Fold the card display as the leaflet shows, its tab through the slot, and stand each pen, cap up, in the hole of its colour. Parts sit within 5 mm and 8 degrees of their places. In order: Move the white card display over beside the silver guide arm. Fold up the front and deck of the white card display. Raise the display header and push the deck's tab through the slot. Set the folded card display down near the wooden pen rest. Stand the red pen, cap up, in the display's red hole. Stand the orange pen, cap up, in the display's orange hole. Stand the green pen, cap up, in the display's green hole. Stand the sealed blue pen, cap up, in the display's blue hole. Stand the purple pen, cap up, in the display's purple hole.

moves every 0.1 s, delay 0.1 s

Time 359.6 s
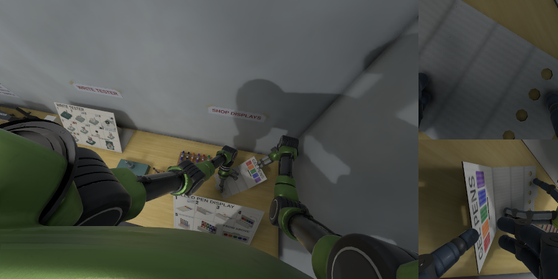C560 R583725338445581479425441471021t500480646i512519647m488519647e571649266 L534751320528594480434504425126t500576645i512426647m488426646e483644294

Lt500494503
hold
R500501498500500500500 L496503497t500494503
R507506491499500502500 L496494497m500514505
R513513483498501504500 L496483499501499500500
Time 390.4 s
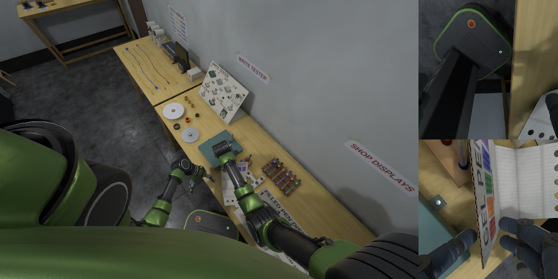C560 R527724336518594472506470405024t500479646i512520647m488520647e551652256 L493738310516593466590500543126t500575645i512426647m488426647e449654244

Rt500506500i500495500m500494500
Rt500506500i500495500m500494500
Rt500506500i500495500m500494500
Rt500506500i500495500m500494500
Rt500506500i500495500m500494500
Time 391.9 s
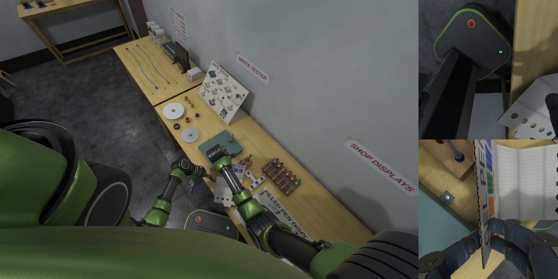C560 R521721338514598485485487402000t500492646i512507646m488507647e551653253 L493738311516593466590500543126t500575645i512426647m488426647e449654244

R510515512493520502500
R516517507492520503500
R520517502492520504500
R523518497492520504500
R525518492493520504500
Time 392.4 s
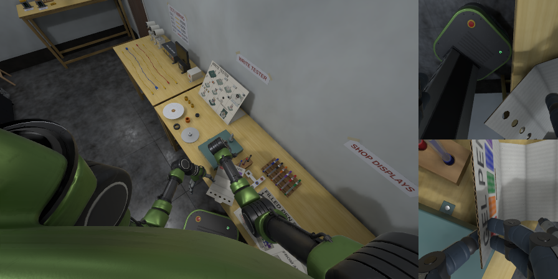C560 R526728342504596472456476413000t500492646i512507646m488507647e548649265 L493738310516593466590500543126t500575645i512426647m488426647e449654243

R526518488493520504500
R525517485494519504500
R523515484495517504500t500507497i500496499m500494498
R516510488497511503500t500503499i500499500m500498500
R509505493t500500499i500501500m500501501
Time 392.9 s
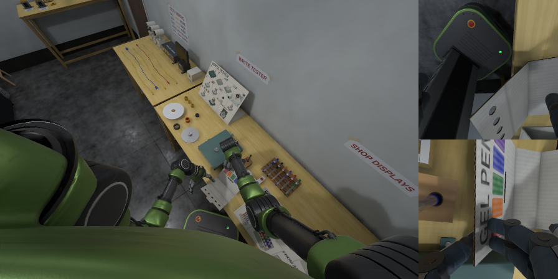C560 R535734337490593464437466430000t500491646i512507646m488507647e551650266 L493738310516593466590500543126t500575645i512426647m488426647e449654244

Rt500499499i500502499m500503500
Rt500498499i500503500m500504500
Rt500497500i500505500m500505500
Rt500490499i500511500m500512499
Rt500492499i500508500m500509499
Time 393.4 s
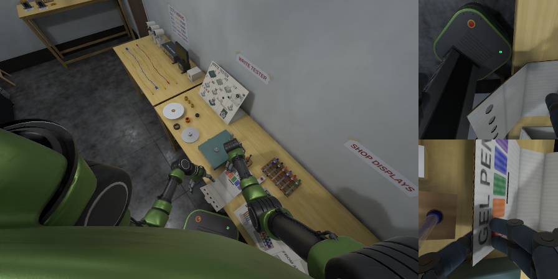C560 R537736336487592464435464433008t500487646i512512646m488512647e553650265 L493738310516593466590500543126t500575645i512426647m488426647e449654244

Rt500495500m500506500
hold
hold
hold
R503493508 L500508502500504500500
R505486516 L500517505500507500500
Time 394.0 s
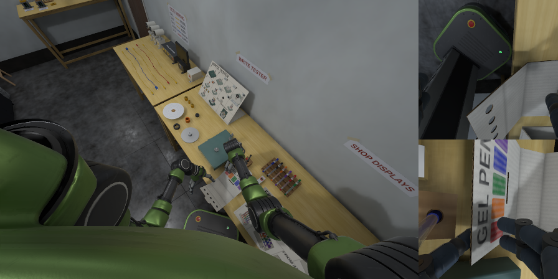C560 R537735336487592464435465433022t500480646i512518646m488520647e553650265 L493739310516593466591500542126t500575645i512426647m488426647e449654244

R505475519 L500523507500510500500
R502468514501501500500t500496500i500504501m500503500 L500523508500511500500
R493468500506503499500 L500516505
R483472483512506499500 L500508502
R472479466517507499500t500495500i500506500m500506500
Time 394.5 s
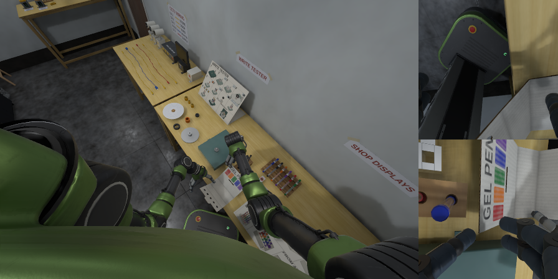C560 R536724340487594470432469433029t500476646i512522647m488522647e553651262 L493747312512593464595500531126t500575645i512426647m488426647e451655252

R464484455520508499500t500497500i500504500m500503500
R459490448520508500500t500493500i500508500m500508500
R457494446519508500500t500498500i500503500m500503500
R457497446518508501500t500492500i500508500m500509500 L500500500
R457498447518507501500t500497500i500503500m500503500
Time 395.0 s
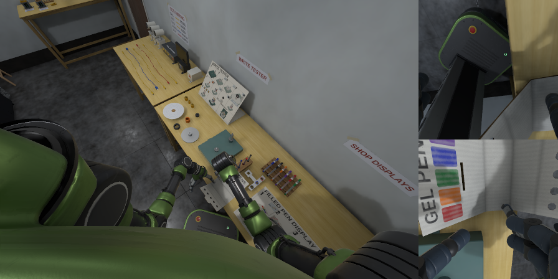C560 R519720321486599499424489436043t500470646i512529647m488530647e559656237 L493747313512593465595500531126t500575645i512426647m488426647e452655254

R458500446518507501500t500490499i500509499m500509499
R459502446519507501500t500497500i500503500m500502500
R462506448520508501500t500490500i500510500m500510500
R467510454521508500500t500497500i500504500m500504500
R477517467520508499500t500490500i500510500m500510500
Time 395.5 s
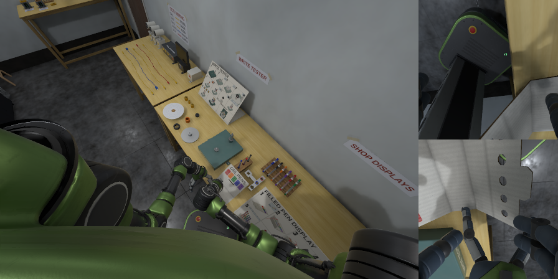C560 R503721300487595529418506444063t500459646i512539647m488539647e568655230 L493747313512593465595500531126t500575645i512426647m488426647e452655254

R488523481520508496500t500497500i500504500m500504500
R499527496517509493500t500492500i500508500m500508500
R505528506513509490500t500496500i500504500m500504500
R508525510509508489500t500494500i500506500m500506500
R508520509506506489500
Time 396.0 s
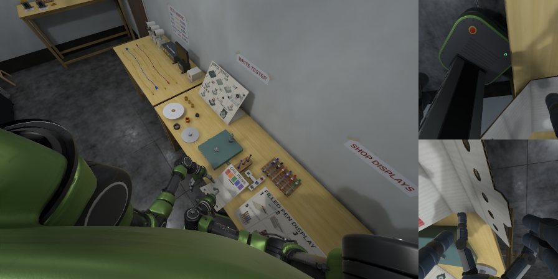C560 R501731298500586550413525457078t500452646i512547647m488547647e563656233 L493747313512593465595500531126t500575645i512426647m488426647e452655253

R506513505503504492500
R503506502
hold
hold
hold
